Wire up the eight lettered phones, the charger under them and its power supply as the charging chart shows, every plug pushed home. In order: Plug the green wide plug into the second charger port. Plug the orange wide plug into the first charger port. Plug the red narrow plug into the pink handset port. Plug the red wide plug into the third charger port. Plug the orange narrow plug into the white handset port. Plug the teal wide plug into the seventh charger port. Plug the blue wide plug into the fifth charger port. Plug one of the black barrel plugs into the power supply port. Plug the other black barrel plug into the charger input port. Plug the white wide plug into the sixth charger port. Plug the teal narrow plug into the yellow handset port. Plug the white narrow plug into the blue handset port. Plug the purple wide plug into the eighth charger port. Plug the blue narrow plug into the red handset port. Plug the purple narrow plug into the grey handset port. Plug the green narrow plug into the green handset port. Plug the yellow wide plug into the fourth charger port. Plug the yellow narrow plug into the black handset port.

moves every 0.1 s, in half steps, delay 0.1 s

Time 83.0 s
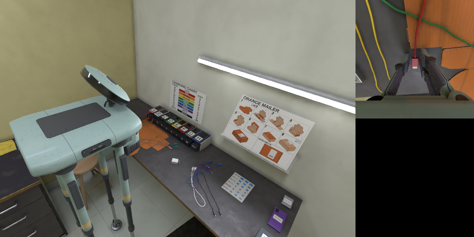C533 R386756609500600500563500423022e371702521

hold
hold
hold
hold
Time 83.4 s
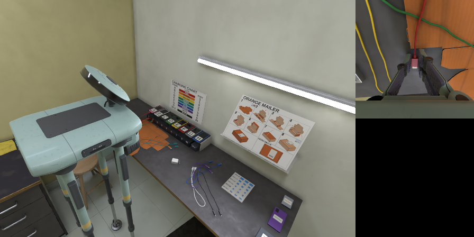C533 R386756609500600500563500423015e371702521

hold
hold
hold
R497488497502506501500
R494472493501514503500
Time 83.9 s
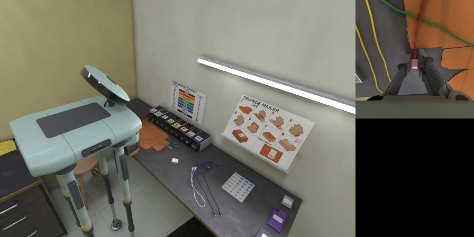C533 R386755609499600500562501421015e370702520

R491448488503526503500
R487426484502538505500
R482402479504550506500e479444477
R480386473506558507500e476436472
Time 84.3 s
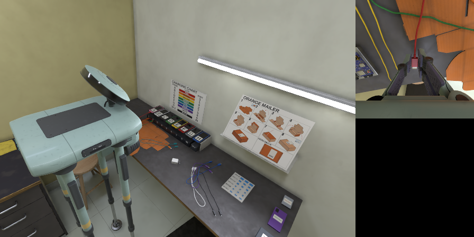C533 R383739606496600504538505408015e366694516

R478380473507560505500e478440466
R478378473507562505500e481436463
R478378473507562505500e485420458
R480378473508562503500e490426462
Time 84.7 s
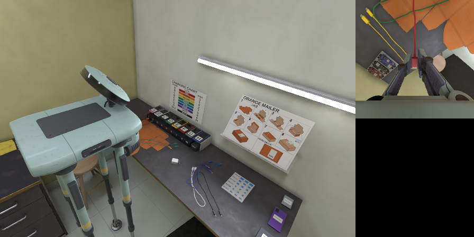C533 R378712599496599512491512401015e362679508

R482386474508560501500e494436464
R485400477508558501500e498440465
R497432478504562499500e499464478
R515474478498566499500e498494493
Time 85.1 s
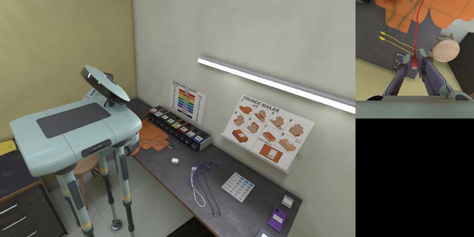C533 R376691594502598518448517416015e361667501

R534520476493574502500e496498492
R551552476490584505500e496508499
R559568473488592509500e498506499
R563574472490596509500e500512506
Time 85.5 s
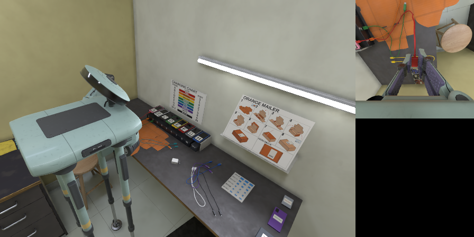C533 R386699588507599508408510461015e360668500

R563572472492598510500e498524510
R566570477494594511500e502516513
R580564491498578510500e513498524
R593556507502560507500e520506539
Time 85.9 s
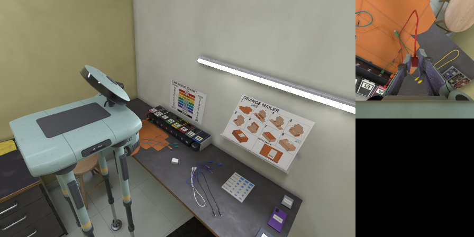C533 R401715584502600501404501527015e361670503

R609548523504544501500e528520557
R614540533503530497500e537520567
R616536538505524498500e545520570
R614536537506522496500e550516567
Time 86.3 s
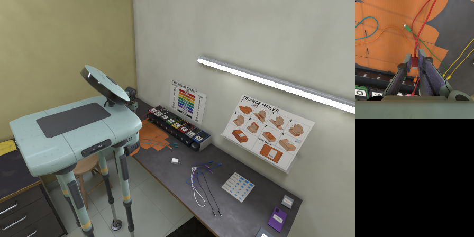C533 R425724590502600503415500552015e369674517

R619538537506522496500
R610536538506520496500
R600544535506518496500
R585556529504516495500
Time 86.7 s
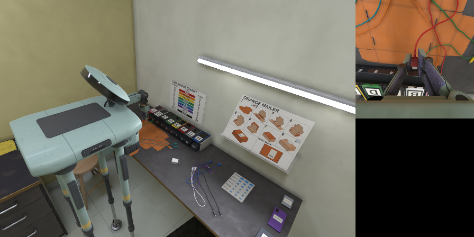C533 R449733598505600505424500565015e382680532

R553574517503510497500
R524586511
R514572514
R517544519
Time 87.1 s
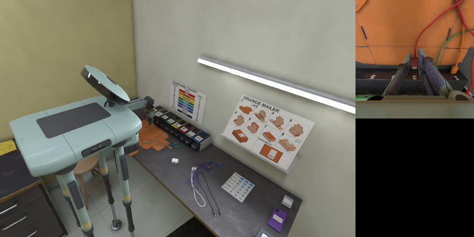C533 R458749602507600506428501569015e387690537

R517522517
R513506516
R509500512
R504500506
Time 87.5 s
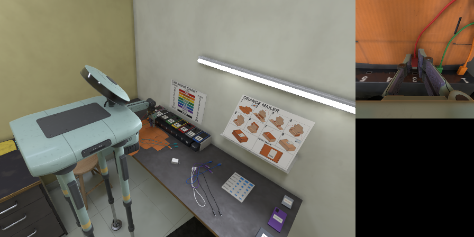C533 R461752605506600506427500569015e391691539

hold
R502500501
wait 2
R506500507500502500500
R512500513
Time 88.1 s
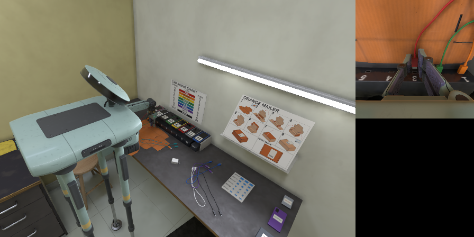C533 R461752605507600506427500569015e392692540

R516500514
R514500514
R510498512
R511498510
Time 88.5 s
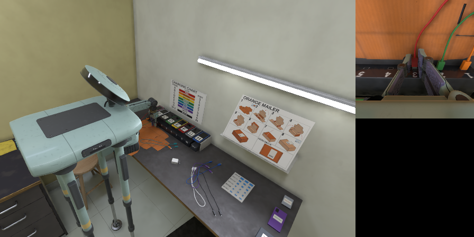C533 R464752608506600506428500569015e396692542

R509500510
hold
hold
R509500510
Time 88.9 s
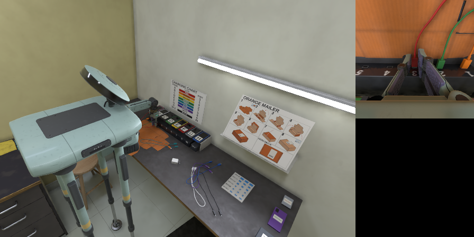C533 R465752609506600505428500569015e397692542

R512500513e509496503
R512500513e511490506
R509500510e505496504
hold
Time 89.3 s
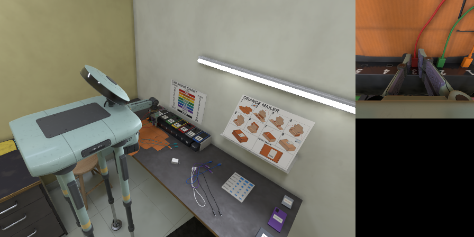C533 R465752610505600505428501569015e398691543

hold
R507500505
R502500501
R500500500
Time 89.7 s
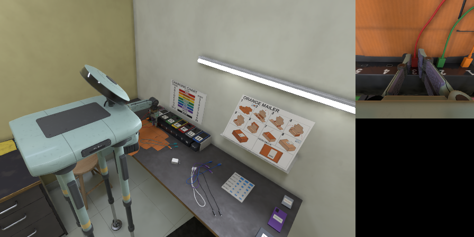C533 R465752610506600506428500569015e397691543

R499500497
hold
hold
R499498497500500500512
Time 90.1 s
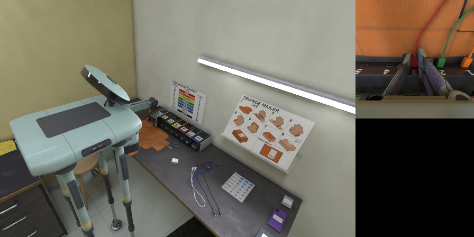C533 R465752609506600507428500569015e397691542

hold
hold
hold
hold
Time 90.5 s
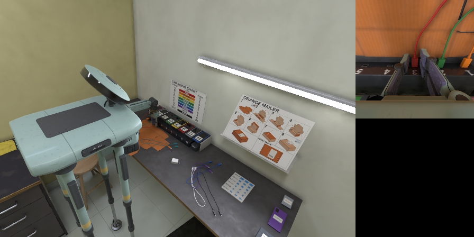C533 R465752609506600507428500569027e396691542

hold
R497498497
R491492490
R489474490
R492452493
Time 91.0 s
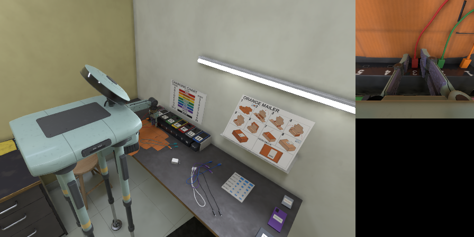C533 R464751608506600507428500569027e394690541

R499450491500504500497
R508470484497510501500
R519488466497520501500e497484497
R533496446499534502500
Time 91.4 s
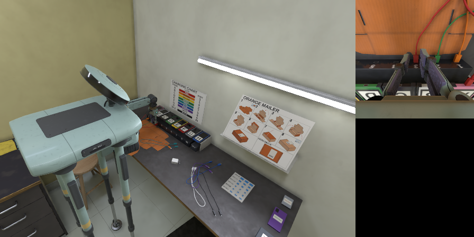C533 R465742605507600506432500573024e394686540

R545498423499548502500
R556500405497558503500
R562502395497564503500e511498506
R567500388499568504500e516494510
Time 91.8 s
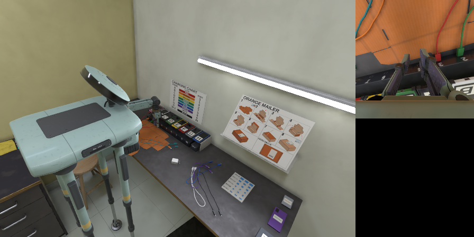C533 R475742587506600503464500593024e393686540

R564500389499568504500e525496513
R566500390499568504500e534498519
R565500392499566504500e543498522
R566500390499568504500e555496524
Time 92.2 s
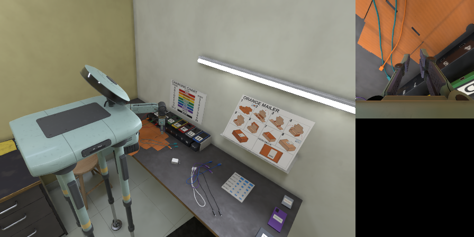C533 R489742563504600501515499599024e400685544

R562500395499566504500e561496525
R554500411499556502500
R544500427499544502500
R530500447499532502500
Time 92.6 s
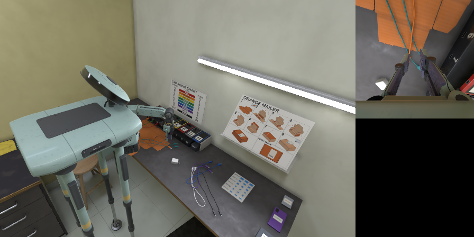C533 R502742541501600500557500582024e413685549

R519500464500522500500
R512500479500514500500
R509500488500508500500
R507500494
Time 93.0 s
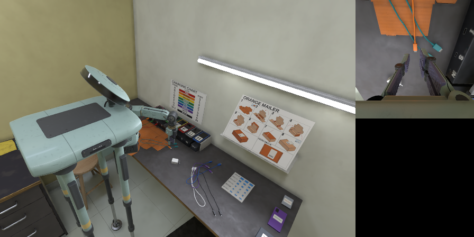C533 R506742534500600500569500572024e418685550

R504500495
R501500498
hold
hold
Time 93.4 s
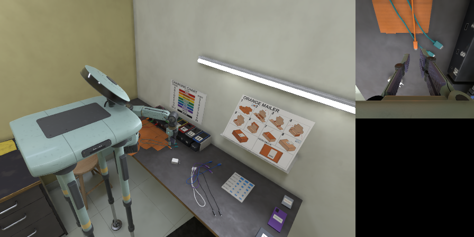C533 R507742533500600500570500572024e418685550

R493510508500498500496e488500498
R486522516500494500500e482506496
R477534521500490500500e477516494
R477542523498488499500e469524493
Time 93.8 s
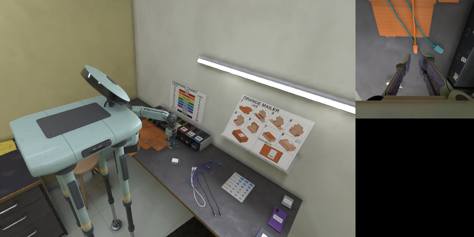C533 R504747536500600500567500574020e414687549

R481542517498492499500e477518494
R490534509e490514498
R497528503
R499520502
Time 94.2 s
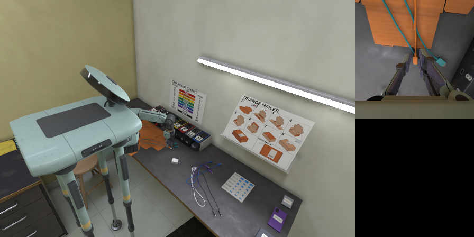C533 R501755538500600499564501577020e411691548

R500512500
hold
hold
R500500500500498500480
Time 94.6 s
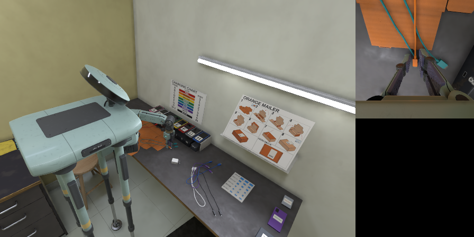C533 R501756539500600500564500577020e411691548

hold
hold
hold
hold
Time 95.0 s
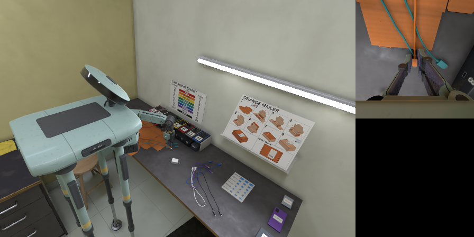C533 R501756539500600500563500577012e411691548

hold
hold
hold
R500488500
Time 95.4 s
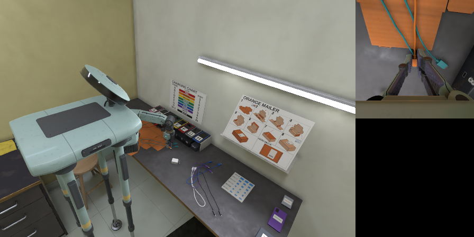C533 R501756539500600499563500577011e411691548

R500470500
R500442500
R497420501
R486410510499494502500e486452493
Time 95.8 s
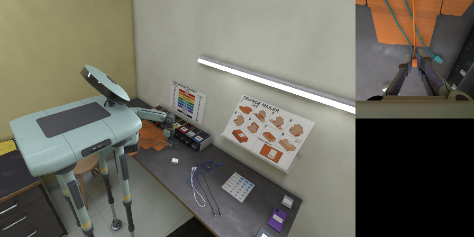C533 R501744539501600500563500577011e411686548

R469410521498486499500e470448483
R444434537498474499500
R421466552498464499500
R407486562497456497500
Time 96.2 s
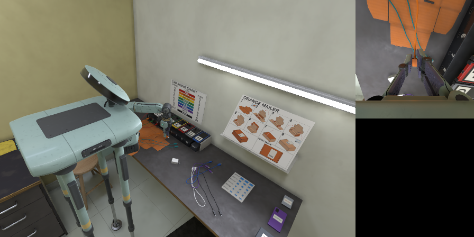C533 R490730546502600499549500587011e399680543

R399494567498452495500e407506445
R399498567499452497500e414502443
R399498567499452497500e428508446
R399500567499452497500e436508447
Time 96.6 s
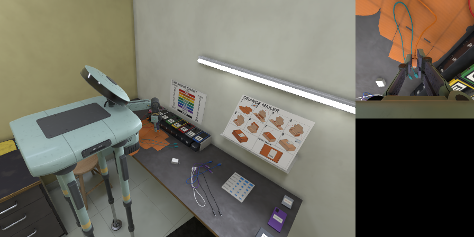C533 R468729561506600498514501599011e380682531

R401500568501454496500e445506448
R401498572501450496500e458506457
R413498575501450496500e474502471
R444500588503450499500
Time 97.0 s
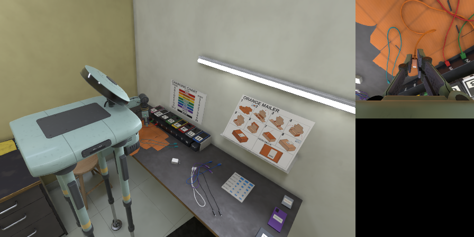C533 R447729577509600501477501597011e371683521

R478502601503448497500
R516504608503450497500
R539504610505452498500e563492559
R542504594505460498500e562490552
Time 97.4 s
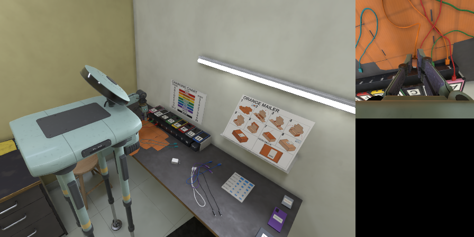C533 R447729599510599505443502582011e380683530

R537504580505468498500e556496544
R528516553504478499500e538506529
R519528528504488499500e520512516
R521524523e522510516
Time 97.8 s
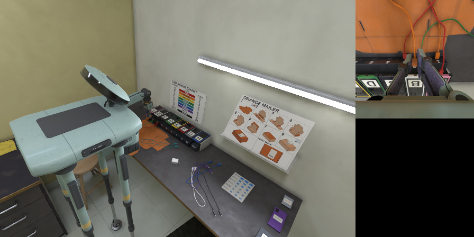C533 R452733611510599509429500570011e389684537

R523516523e527504519
R523508519500500500500
R514502514
R510500508
